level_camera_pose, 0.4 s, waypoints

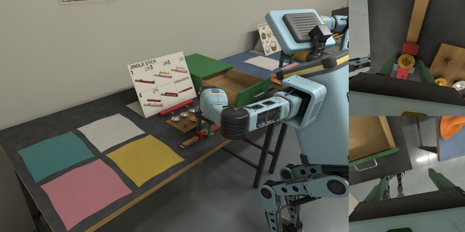R 708 519 1553, 0 100 0, 76 0 65, 110. L 172 722 1081, 0 100 0, -69 -1 72, 58. Base. Camera 749, 2 51 86, 100 -3 0
R677630638500600500576500565110 L543680520500600500431499572058 B500500500

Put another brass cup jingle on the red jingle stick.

L542671524500600501431499572058
